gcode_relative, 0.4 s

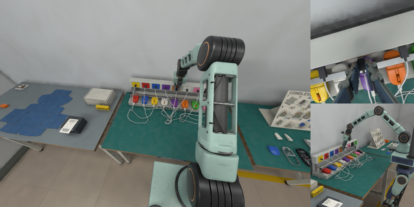R 688 60 181, 30 1 -96, 1 -100 -1, 15. Base. Camera -7 146 770, 65 9 -76, 14 -99 0

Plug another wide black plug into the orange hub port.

G91 G1 X0.0 Y0.1 Z0.0 A0.0 B0.0 C0.0 S0.0
